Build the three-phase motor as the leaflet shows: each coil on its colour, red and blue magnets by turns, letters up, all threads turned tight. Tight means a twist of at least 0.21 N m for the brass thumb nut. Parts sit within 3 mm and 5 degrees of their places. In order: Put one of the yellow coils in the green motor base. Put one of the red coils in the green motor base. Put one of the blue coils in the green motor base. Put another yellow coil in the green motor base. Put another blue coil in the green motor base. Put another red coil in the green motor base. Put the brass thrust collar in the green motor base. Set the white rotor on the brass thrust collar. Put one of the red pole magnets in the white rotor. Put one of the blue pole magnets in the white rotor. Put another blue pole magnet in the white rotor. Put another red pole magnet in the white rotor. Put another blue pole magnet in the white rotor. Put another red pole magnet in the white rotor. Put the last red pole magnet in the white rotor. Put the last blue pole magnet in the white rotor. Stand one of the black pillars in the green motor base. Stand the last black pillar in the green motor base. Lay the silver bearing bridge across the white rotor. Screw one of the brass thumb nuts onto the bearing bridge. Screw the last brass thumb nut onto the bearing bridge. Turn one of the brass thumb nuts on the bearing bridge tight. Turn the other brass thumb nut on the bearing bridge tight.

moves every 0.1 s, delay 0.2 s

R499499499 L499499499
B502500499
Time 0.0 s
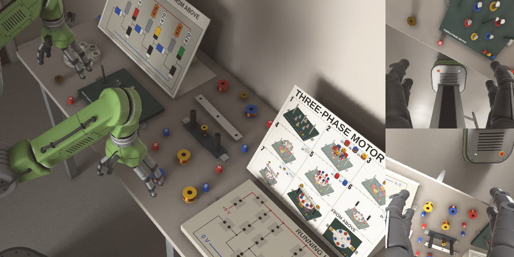C548 R454748434500600500409500542126t518426647i518574647m482574647r482426647e385713412 L396748537500600500591500458126t518574647i518426647m482426647r482574647e339701487

B509501496
R499500500 L499500500 B518502491
B528503487
B536504483
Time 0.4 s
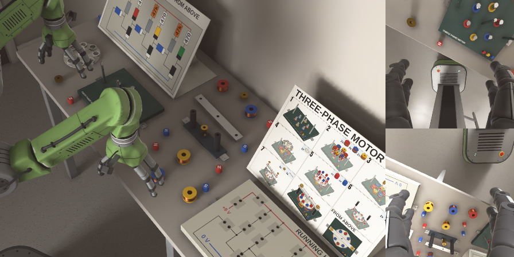C548 R455748434500600500410500543126t518426647i518574647m482574647r482426647e385713413 L397748538500600500590500457126t518574647i518426647m482426647r482574647e340701489

B543505480
B548505477
B552505475
B556506473
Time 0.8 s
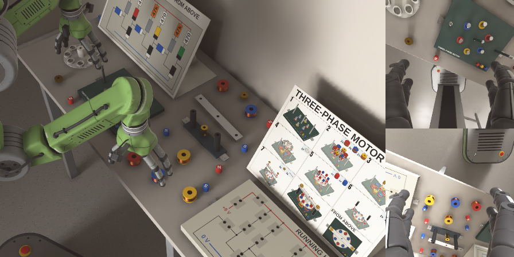C548 R461748444500600500412500547126t518426647i518574647m482574647r482426647e390713424 L409748551500600500588500453126t518574647i518426647m482426647r482574647e348701502

B557506473
B556506473
B554505474
B552505475
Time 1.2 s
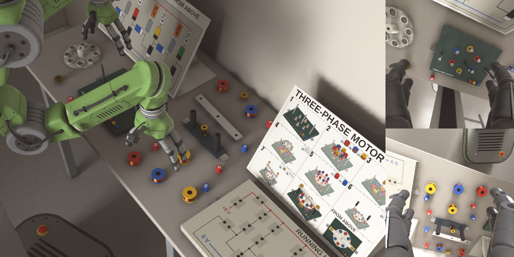C548 R470748457500600500416500554126t518426647i518574647m482574647r482426647e398713442 L427749567500600500584500446126t518574647i518426647m482426647r482574647e362701523

B547505478
B540504481
B532503485
B523503488
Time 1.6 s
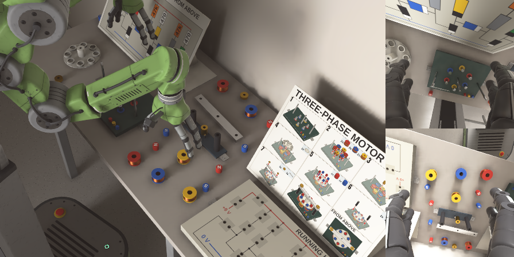C548 R480748468500600500420500560126t518426647i518574647m482574647r482426647e407713459 L445749581500600500580500440126t518574647i518426647m482426647r482574647e377701541

B515502492
hold
hold
hold
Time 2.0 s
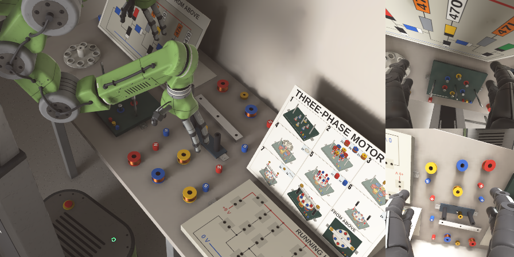C548 R484748472500600500422500562126t518426647i518574647m482574647r482426647e411713466 L452749586500600500578500438126t518574647i518426647m482426647r482574647e385701550

hold
hold
hold
hold
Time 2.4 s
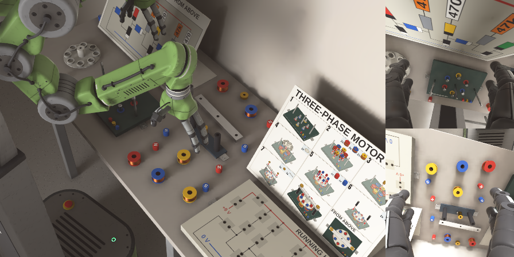C548 R484748471500600500422500562126t518426647i518574647m482574647r482426647e412713466 L452748585500600500578500438126t518574647i518426647m482426647r482574647e385701550

hold
hold
hold
R499500499
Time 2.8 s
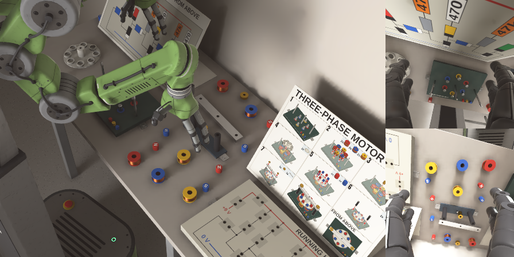C548 R484748472500600500422500562126t518426647i518574647m482574647r482426647e412713466 L452749586500600500578500438126t518574647i518426647m482426647r482574647e385701550

R499503500e501504500 L499499500e501501501
R499507501e501508500 Le502504501
R499511500e500512500 Le502506501
R499514500e500514500 L499498500e503508502
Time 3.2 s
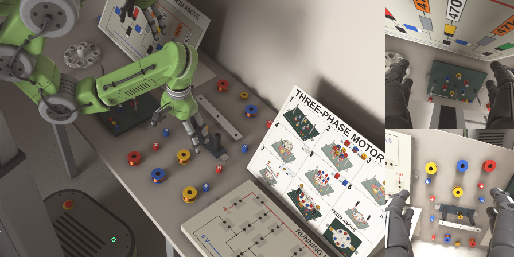C548 R484749471500600500422500562126t518426647i518574647m482574647r482426647e412713466 L452748585500600500578500438126t518574647i518426647m482426647r482574647e385701550

R499516499e501517500 Le503508502
R499518499e501519500 Le503507502
R499519499e500519500 Le502506501
R498518500e500517500 Le503506502
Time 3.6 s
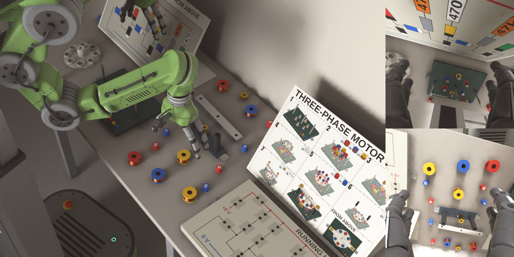C548 R484756471500600500422500562126t518426647i518574647m482574647r482426647e412719466 L452748586500600500578500438126t518574647i518426647m482426647r482574647e386704551

R499514500e500515500 Le503506502
R499512500e501513500 Le503504502
R499509500e501510500 Le502503501
R498508500e500508500 Le502503501
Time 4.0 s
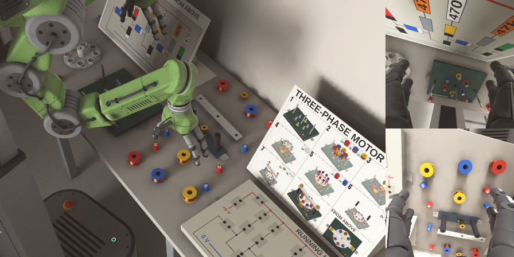C548 R484763471500600500422500562126t518426647i518574647m482574647r482426647e412726466 L452748586500600500578500438126t518574647i518426647m482426647r482574647e386707551

R499507499e500507500 Le502503501
R499506499e501506500 Le502502501
R499504500e501505500 Le501501501
R499503500e501504500 Le501501501
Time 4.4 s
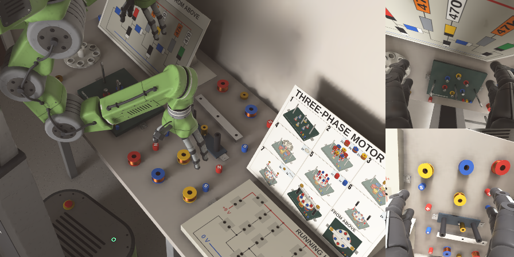C548 R484767471500600500422500562126t518426647i518574647m482574647r482426647e412730466 L452748586500600500578500438126t518574647i518426647m482426647r482574647e387709551

R499503500e501504500 Le501501501
R498503500e501503500 L499500500e501501501
Re500502500 Le501501501
R499501499e501502500 Le501500501
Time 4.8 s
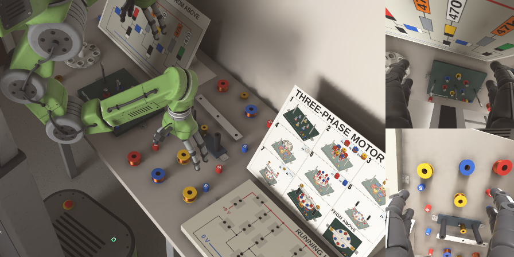C548 R484768471500600500422500562126t518426647i518574647m482574647r482426647e412732466 L452748586500600500578500438126t518574647i518426647m482426647r482574647e387709551

R499501499e501503500
R499502500
hold
hold
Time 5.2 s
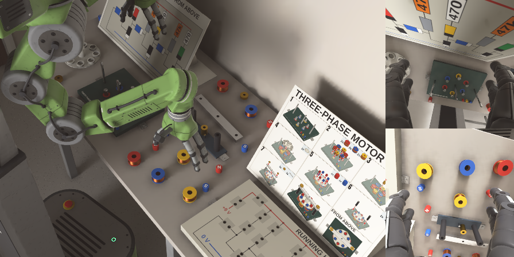C548 R484769471500600500422500562126t518426647i518574647m482574647r482426647e412733466 L452748586500600500578500438126t518574647i518426647m482426647r482574647e387709551

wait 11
R502499495500501500500 L498499500500498500500
R508499489500503500500 L497499501500495500500
R521499477500506500500 L495499504500488500500e497497501
R535500469500509500500 L493500506500480500500
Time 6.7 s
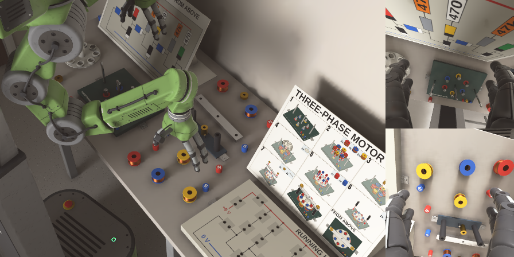C548 R485769471500600500422500562126t518426647i518574647m482574647r482426647e412733466 L452748586500600500579500439126t518574647i518426647m482426647r482574647e387709551

R549502475500512499500 L490500509500470499500e492495502
R558504489500513499500 L487500511500461500500e491495502
R557508508499512499500e535504498 L485499513500456500500e491498504
R549511522499511499500 L484500514500454500500e492500504
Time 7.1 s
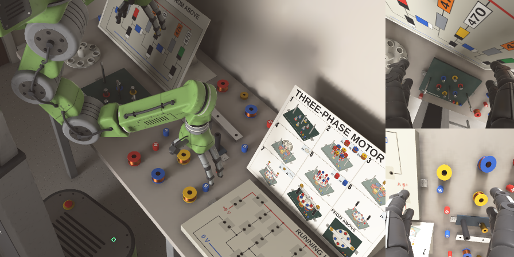C548 R498770461499600501430499572126t518426647i518574647m482574647r482426647e426733466 L449748588500600500593500463126t518574647i518426647m482426647r482574647e385709552

R532509524500508499500e523499503 L483501515500454500500e492501504
R517505516500504499500 L482504514500454500500e493503504
R505501508e505499502 L483504514500453500500e494506505
R500499502e500494501 L483506513500454500500e494507505
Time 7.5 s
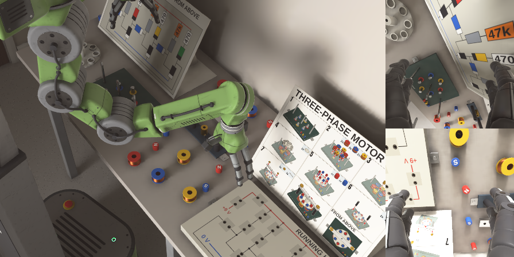C548 R518774465499600500441500581126t518426647i518574647m482574647r482426647e445733467 L445748593501600500598499519126t518574647i518426647m482426647r482574647e381708553

Re498494500 L485507514500455500500e495507505
L486508513500458500500
L488508511500465501500
L491506508500473500500
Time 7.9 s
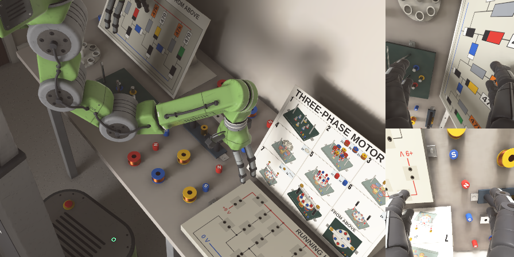C548 R520775468500600500443500582126t518426647i518574647m482574647r482426647e445731467 L437751600501600500559499581126t518574647i518426647m482426647r482574647e378711555

L494504504500483500500
L496503502500492500500
L497500501
hold
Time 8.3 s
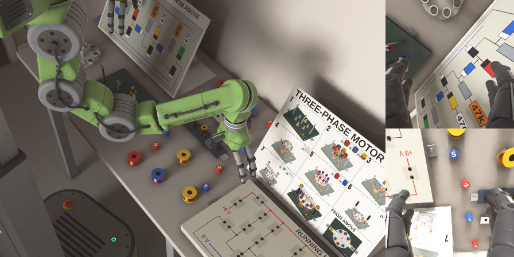C548 R520775468500600500443500582126t518426647i518574647m482574647r482426647e445731467 L434754604500600500524500597126t518574647i518426647m482426647r482574647e377714556

L499499499500500500500
hold
hold
hold
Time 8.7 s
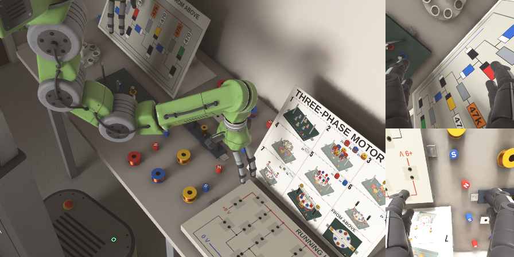C548 R520775468500600500443500582126t518426647i518574647m482574647r482426647e445731467 L433754604500600500520500598126t518574647i518426647m482426647r482574647e377715556

L498499500
L497499500
R498498499 L496499500
L497499500
hold
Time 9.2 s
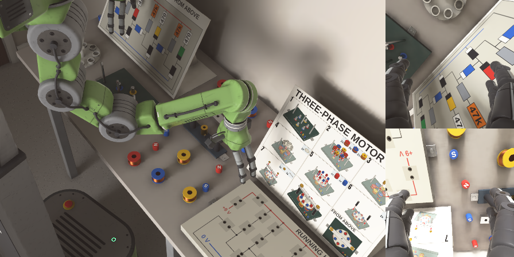C548 R520775468500600500443500582126t518426647i518574647m482574647r482426647e445731467 L433754604500600500520500598126t518574647i518426647m482426647r482574647e377715556

hold
B498503497
B493512487
B485525473
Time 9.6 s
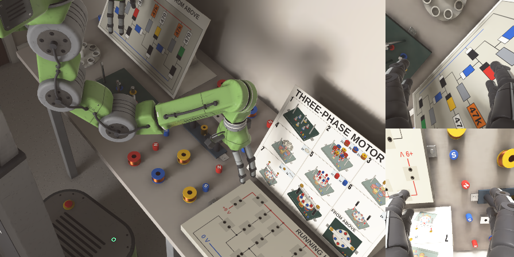C548 R520775468500600500443500582126t518426647i518574647m482574647r482426647e445731467 L433754604500600500520500598126t518574647i518426647m482426647r482574647e377715556

B478538459
B474547450
R493496500500501499500 B472551446
B472549447
